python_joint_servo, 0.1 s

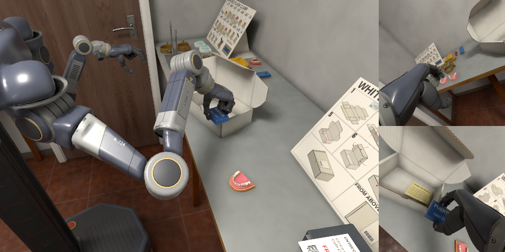R joints 49 71 -66 100 47 -90 42, 549 -236 117, -1 0 -100, 99 -10 -1, 45, tips 15 15 124, 23 75 126, 7 75 125, -10 43 56, -22 41 51. L joints 62 21 -44 133 29 -80 -2, 466 253 134, 47 -4 -88, -88 8 -47, 60, tips 15 -10 124, 24 -84 125, 6 -85 125, -10 -40 66, -21 -39 59. Torso joints 533. Base. Camera 123 -757 598, 40 67 -62, 84 -54 -3
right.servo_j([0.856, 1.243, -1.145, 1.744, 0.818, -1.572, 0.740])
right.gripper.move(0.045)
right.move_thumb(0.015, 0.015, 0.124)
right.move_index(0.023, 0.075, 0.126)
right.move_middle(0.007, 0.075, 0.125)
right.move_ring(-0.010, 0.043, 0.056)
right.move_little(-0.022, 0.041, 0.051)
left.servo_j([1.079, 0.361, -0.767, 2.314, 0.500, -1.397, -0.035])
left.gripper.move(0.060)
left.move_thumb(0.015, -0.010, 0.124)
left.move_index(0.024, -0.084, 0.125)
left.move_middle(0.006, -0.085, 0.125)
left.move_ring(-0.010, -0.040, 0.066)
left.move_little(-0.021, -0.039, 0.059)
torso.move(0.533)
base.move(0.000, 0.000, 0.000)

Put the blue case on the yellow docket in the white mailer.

right.servo_j([0.723, 1.275, -1.153, 1.651, 0.825, -1.520, 0.730])
right.gripper.move(0.030)
right.move_thumb(0.016, 0.034, 0.121)
right.move_index(0.022, 0.066, 0.124)
right.move_middle(0.006, 0.066, 0.123)
right.move_little(-0.021, 0.040, 0.052)
left.servo_j([1.079, 0.360, -0.767, 2.314, 0.501, -1.396, -0.036])
left.move_ring(-0.010, -0.040, 0.065)
left.move_little(-0.021, -0.039, 0.060)
